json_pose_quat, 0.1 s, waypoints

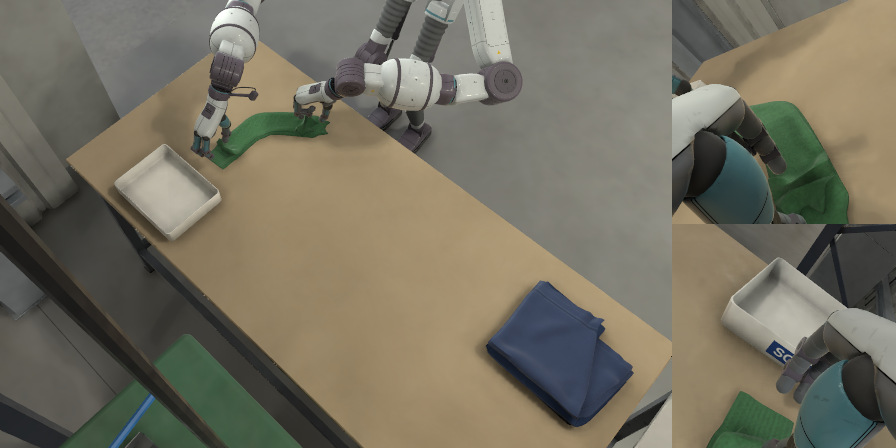R 939 21 62, 0 0 -100, 100 6 0, 49, tips 21 23 153, 30 93 154, 6 93 154. L 664 154 61, 4 -3 -100, -57 82 -5, 28, tips 21 -25 153, 22 -91 155, 9 -54 93. Base. Camera 1520 1111 1677, -34 -35 -88, -68 73 -2
{"right": {"position": [0.939, 0.021, 0.062], "rotation": [0.003, 0.686, 0.727, -0.001], "gripper": 0.049, "thumb": [0.021, 0.023, 0.153], "index": [0.030, 0.093, 0.154], "middle": [0.006, 0.093, 0.154]}, "left": {"position": [0.664, 0.154, 0.061], "rotation": [0.014, -0.299, 0.954, -0.023], "gripper": 0.028, "thumb": [0.021, -0.025, 0.153], "index": [0.022, -0.091, 0.155], "middle": [0.009, -0.054, 0.093]}, "base": [0.000, 0.000, 0.000]}

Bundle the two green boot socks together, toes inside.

{"right": {"position": [0.937, 0.020, 0.084], "rotation": [0.003, 0.691, 0.722, -0.003], "gripper": 0.053, "thumb": [0.021, 0.022, 0.153], "index": [0.030, 0.094, 0.154], "middle": [0.006, 0.094, 0.154]}, "left": {"position": [0.662, 0.162, 0.083], "rotation": [0.013, -0.296, 0.955, -0.022], "thumb": [0.021, -0.024, 0.153], "middle": [0.009, -0.055, 0.093]}}
